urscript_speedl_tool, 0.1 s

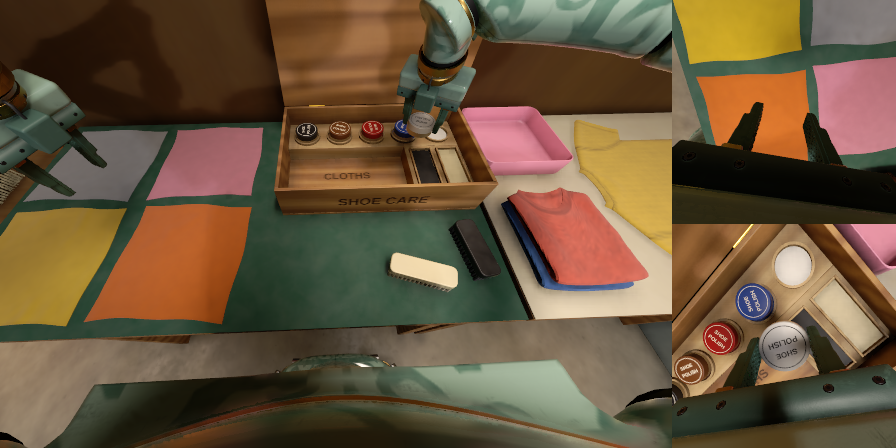R 183 306 428, 15 96 25, 87 -1 -49, 55. L -391 257 237, -21 98 6, 31 1 95, 50. Base. Head -3 60. Camera 1198, 0 87 50, 100 0 0

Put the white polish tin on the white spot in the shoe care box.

speedl(in_tool([0.190, 0.057, 0.085, -0.01, -0.03, 0.17]), a=5) # right
rq_move(147) # right
speedl(in_tool([0.000, 0.000, 0.000, 0.00, 0.00, 0.00]), a=5) # left
rq_move(140) # left
set_base([0.000, 0.000, 0.00])
set_head([0.00, 0.00])
